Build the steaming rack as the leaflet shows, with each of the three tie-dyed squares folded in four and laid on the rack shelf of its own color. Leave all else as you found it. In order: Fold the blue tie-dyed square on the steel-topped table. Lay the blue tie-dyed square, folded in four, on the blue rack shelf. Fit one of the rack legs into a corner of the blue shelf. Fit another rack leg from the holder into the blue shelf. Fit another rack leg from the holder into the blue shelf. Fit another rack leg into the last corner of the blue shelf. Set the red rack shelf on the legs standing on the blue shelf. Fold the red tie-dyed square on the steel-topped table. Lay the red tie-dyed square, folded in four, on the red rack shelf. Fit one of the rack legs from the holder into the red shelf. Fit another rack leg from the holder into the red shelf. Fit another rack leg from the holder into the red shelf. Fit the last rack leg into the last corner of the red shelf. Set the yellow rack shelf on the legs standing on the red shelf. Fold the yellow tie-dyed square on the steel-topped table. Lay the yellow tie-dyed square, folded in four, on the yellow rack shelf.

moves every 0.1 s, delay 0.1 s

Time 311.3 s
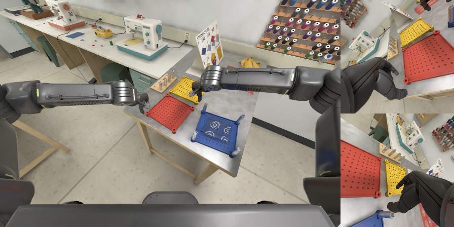C552 R533606361516599504472501596026t512513604i512566605m506536562r492534555l482533550e596543299 L469611347500600500481500402027t513488604i513434605m505463563r492466556l482467550e397548294 E500552

R497518508501506498500 L498516515501485500500
R498528508501505498500 L498521514501487500500
R500537507501505498500 L498527513501488500500e516514511
R501542506501504498500 L498530512501489501500e515514510
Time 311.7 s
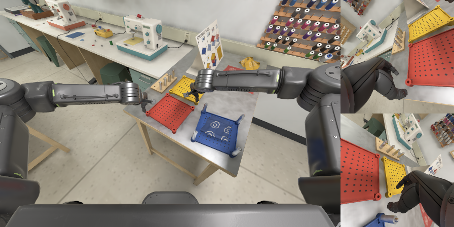C552 R532613365520598504480500598026t512513604i512566605m506536562r492534555l482533550e590547303 L468617353501600500502500400027t513488604i513434605m505463563r492466556l482467550e402552299 E500552

R501542505501504498500 L498530510500491501500
R501534503 L499524507500493500500
R501524501500502499500 L499517504500495500500
R501513500 L499509501501497500500
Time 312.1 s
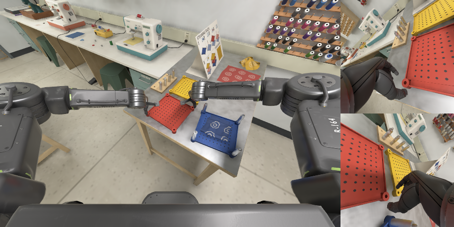C552 R532625366522597503484500599026t512513604i512566605m506536562r492534555l482533550e587553305 L467626356500600499512499401027t513488604i513434605m505463563r492466556l482467550e406556301 E500552

hold
hold
hold
hold
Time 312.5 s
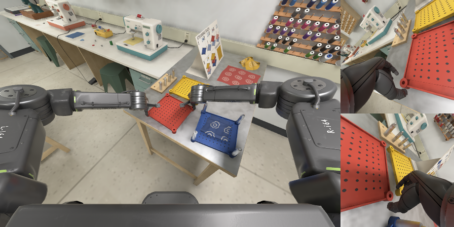C552 R533629367523597503485500599026t512513604i512566605m506536562r492534555l482533550e586555305 L467629357500600500514500401027t513488604i513434605m505463563r492466556l482467550e407558301 E500552

R500500499 L500500500
R500501499 L500501500
R500503499 L500503499
R500505499501500500500 L500505499
R500506498 L501506499
R500506498 L501506499
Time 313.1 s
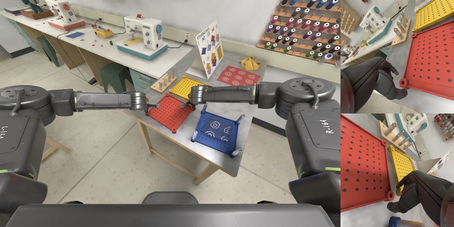C552 R533630367523597503485500599026t512513604i512566605m506536562r492534555l482533550e586556305 L467630357500600500514500401027t513488604i513434605m505463563r492466556l482467550e407558301 E500552

R500506499 L500506499
R500506499 L500506499
R500507499e497502501 L500506499
R500507499e497502501 L500507499
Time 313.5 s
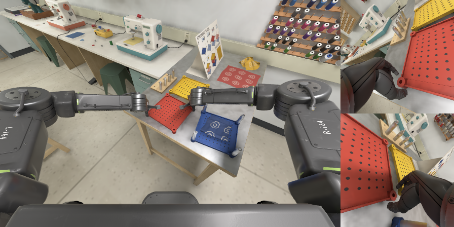C552 R533632367523597504485500599026t512513604i512566605m506536562r492534555l482533550e585557305 L467632357500600500514500401027t513488604i513434605m505463563r492466556l482467550e407560301 E500552

R500506499e497502501 L500506499
R500505499 L500505499
L500503499
hold
